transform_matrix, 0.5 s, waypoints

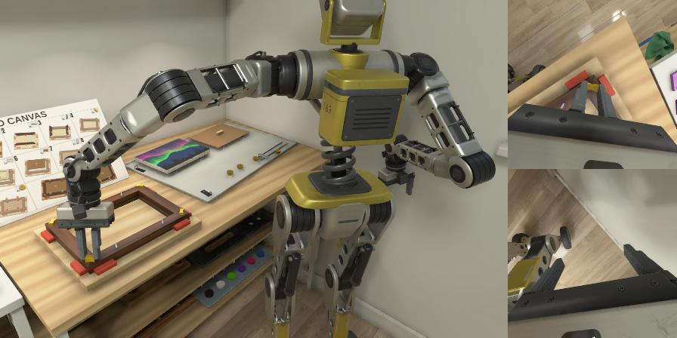R 113 -307 -16, -1 -20 -98, 11 -97 20, 110. L -116 664 64, -26 3 -97, 14 99 0, 19. Base. Camera -822 446 637, 86 -21 -46, -22 -98 4
right matrix: 0.994 0.108 -0.015 0.113 0.103 -0.974 -0.201 -0.307 -0.036 0.198 -0.980 -0.016; gripper: 0.110
left matrix: -0.956 0.143 -0.258 -0.116 0.138 0.990 0.034 0.664 0.260 -0.003 -0.966 0.064; gripper: 0.019
base: 0.000 0.000 0.000

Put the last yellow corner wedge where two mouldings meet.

left matrix: -0.956 0.143 -0.258 -0.116 0.139 0.990 0.034 0.664 0.260 -0.003 -0.966 0.058; gripper: 0.000
